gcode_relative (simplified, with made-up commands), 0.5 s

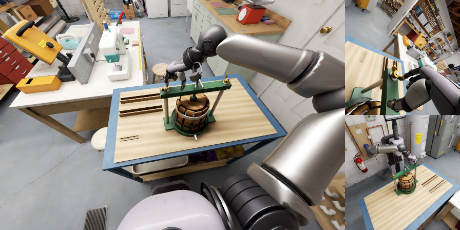R 473 -84 1171, 0 0 -100, 62 79 0, 35, tips 13 8 104, 13 76 105, 6 37 62, -8 33 55. Base. Head -10 56. Camera 122 -14 1488, 55 -10 -83, -17 -98 0

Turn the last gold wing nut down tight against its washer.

G91 G1 X-28.0 Y7.3 Z-0.4 A-0.3 B0.0 C6.9 S32.1
M100 (index) -0.9 -3.7 -0.3
